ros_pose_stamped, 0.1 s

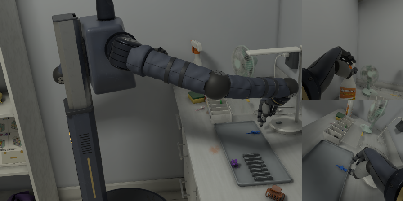R 585 -273 57, -25 8 -97, 31 95 0, 9, tips 15 30 124, 15 64 125, 6 44 74, -10 40 67, -21 39 60. L 354 242 231, 89 -43 -13, -32 -40 -86, 15, tips 15 -32 124, 21 -62 125, 4 -62 125, -13 -62 121, -28 -64 109. Base. Camera -164 -1438 753, 23 89 -39, 96 -28 -8
right_pose: {position: {x: 0.5854, y: -0.2729, z: 0.0573}, orientation: {x: -0.156, y: -0.979, z: -0.022, w: 0.129}}
right_gripper: {position: 0.0086}
right_thumb: {thumb_x: 0.0151, thumb_y: 0.0302, thumb_z: 0.1243}
right_index: {index_x: 0.0155, index_y: 0.0637, index_z: 0.1252}
right_middle: {middle_x: 0.0061, middle_y: 0.0439, middle_z: 0.0745}
right_ring: {ring_x: -0.0100, ring_y: 0.0402, ring_z: 0.0666}
right_little: {little_x: -0.0213, little_y: 0.0394, little_z: 0.0600}
left_pose: {position: {x: 0.3541, y: 0.2419, z: 0.2312}, orientation: {x: -0.553, y: 0.512, z: -0.629, w: 0.193}}
left_gripper: {position: 0.0146}
left_thumb: {thumb_x: 0.0146, thumb_y: -0.0319, thumb_z: 0.1238}
left_index: {index_x: 0.0214, index_y: -0.0615, index_z: 0.1253}
left_middle: {middle_x: 0.0036, middle_y: -0.0617, middle_z: 0.1252}
left_ring: {ring_x: -0.0126, ring_y: -0.0622, ring_z: 0.1212}
left_little: {little_x: -0.0276, little_y: -0.0636, little_z: 0.1094}
base: {forward: 0.0000, left: 0.0000, turn_left: 0.000}

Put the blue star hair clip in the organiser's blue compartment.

right_pose: {position: {x: 0.5849, y: -0.2743, z: 0.0587}, orientation: {x: -0.164, y: -0.978, z: -0.023, w: 0.128}}
right_gripper: {position: 0.0089}
right_thumb: {thumb_x: 0.0151, thumb_y: 0.0301, thumb_z: 0.1244}
right_index: {index_x: 0.0154, index_y: 0.0636, index_z: 0.1253}
right_middle: {middle_x: 0.0061, middle_y: 0.0441, middle_z: 0.0742}
right_little: {little_x: -0.0210, little_y: 0.0395, little_z: 0.0601}
left_pose: {position: {x: 0.3541, y: 0.2419, z: 0.2312}, orientation: {x: -0.552, y: 0.512, z: -0.629, w: 0.193}}
left_gripper: {position: 0.0147}
left_thumb: {thumb_x: 0.0152, thumb_y: -0.0316, thumb_z: 0.1241}
left_middle: {middle_x: 0.0037, middle_y: -0.0618, middle_z: 0.1252}
left_little: {little_x: -0.0275, little_y: -0.0636, little_z: 0.1094}
base: {forward: 0.0000, left: -0.0001, turn_left: 0.000}
